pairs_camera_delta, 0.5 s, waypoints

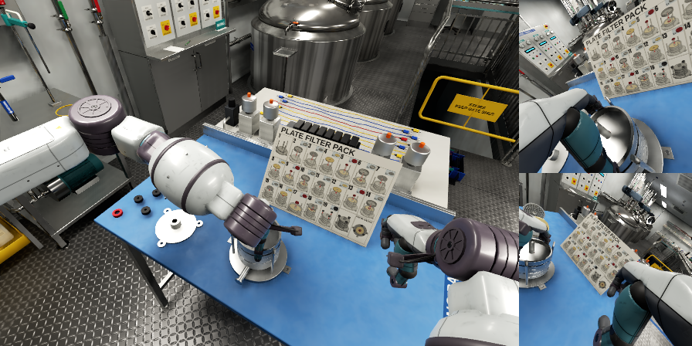R 283 191 571, -1 74 67, 14 -67 73, 26, tips 24 26 134, 25 90 136, 9 54 93. L -4 177 760, -3 73 69, 0 69 -73, 119, tips 21 12 152, 30 -135 150, 6 -132 154. Base. Camera 773, 2 -73 -68

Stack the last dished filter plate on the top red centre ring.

R: position x=+0 y=+0 z=+0 grip=+1 thumb thumb_x=+0 thumb_y=+0 thumb_z=+0 index index_x=+0 index_y=+0 index_z=+0 middle middle_x=+0 middle_y=+0 middle_z=+0 | L: position x=+0 y=-2 z=-2 thumb thumb_x=+0 thumb_y=+1 thumb_z=+0 index index_x=+0 index_y=-1 index_z=-1 middle middle_x=+0 middle_y=-1 middle_z=+0 | base forward=+0 left=+0 turn_left=+0.0
